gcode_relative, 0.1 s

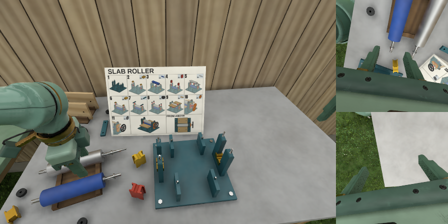R 321 -417 304, 1 0 -100, 99 15 1, 110. L 388 202 180, 1 -1 -100, 97 23 0, 53. Base. Head -6 43. Camera 153 -8 567, 73 -7 -68, -10 -100 0

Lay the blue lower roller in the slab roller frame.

T2 G91 G1 X-1.4 Y21.3 Z-8.4 A0.0 B0.0 C0.3 S52.7
